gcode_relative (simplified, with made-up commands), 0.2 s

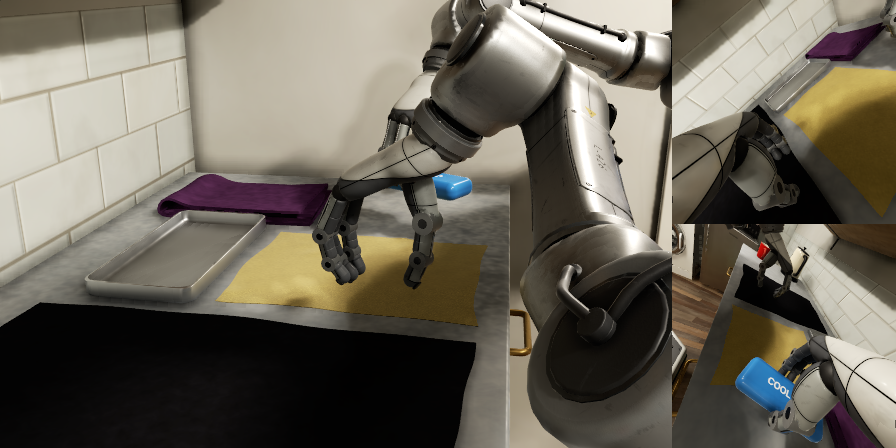R 540 -386 87, -1 0 -100, 48 88 0, 51, tips 13 16 134, 25 84 136, 7 84 135, -11 83 131. L 537 -45 82, 0 0 -100, -98 17 0, 45, tips 14 -20 134, 25 -81 136, 6 -82 135, -11 -83 131. Base. Camera 414 616 354, 24 -92 -32, -97 -24 -2

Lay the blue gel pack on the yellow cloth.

T1 G91 G1 X7.2 Y24.9 Z1.6 A0.1 B-0.1 C-8.0 S36.4
T2 G91 G1 X0.0 Y0.0 Z0.0 A0.0 B0.0 C0.0 S45.6
